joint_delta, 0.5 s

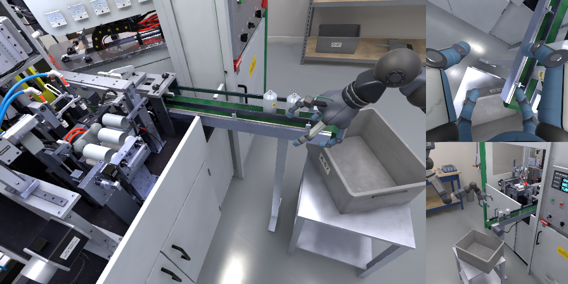R joints 7 11 107 2 -86 99, 479 -63 1003, 52 -7 -85, -28 -96 -9, 106, tips 0 -63 147, 59 0 147, 0 59 147, -59 0 147. Torso joints 522. Base. Camera 491 434 1504, 35 -57 -74, -92 -36 -15

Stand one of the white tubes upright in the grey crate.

R624462520473631451502t500501500i503500500m500503500r497500500
